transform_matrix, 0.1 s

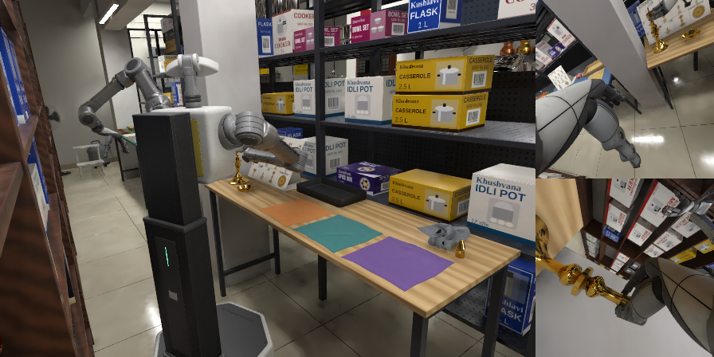R 639 290 217, 75 65 -11, -65 76 4, 10, tips 15 31 134, 17 67 135, 7 49 68, -11 46 60. L 100 652 269, 0 0 -100, -100 0 0, 104, tips 9 10 133, 25 -112 135, 7 -113 135, -11 -113 131. Base. Camera -915 -985 597, 79 54 -28, 55 -83 -6
right matrix: -0.107 -0.653 0.749 0.639 -0.042 0.756 0.653 0.290 -0.993 0.039 -0.109 0.217; gripper: 0.010; thumb: 0.015 0.031 0.134; index: 0.017 0.067 0.135; middle: 0.007 0.049 0.068; ring: -0.011 0.046 0.060
left matrix: 0.000 -1.000 -0.002 0.100 -1.000 0.000 -0.002 0.652 0.002 0.002 -1.000 0.269; gripper: 0.104; thumb: 0.009 0.010 0.133; index: 0.025 -0.112 0.135; middle: 0.007 -0.113 0.135; ring: -0.011 -0.113 0.131
base: 0.000 0.000 0.000

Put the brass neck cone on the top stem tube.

right matrix: -0.107 -0.653 0.750 0.639 -0.042 0.756 0.653 0.290 -0.993 0.038 -0.108 0.217; gripper: 0.000; thumb: 0.013 0.036 0.133; index: 0.018 0.063 0.134; ring: -0.011 0.045 0.061
left matrix: 0.000 -1.000 -0.002 0.100 -1.000 0.000 -0.003 0.652 0.003 0.002 -1.000 0.269
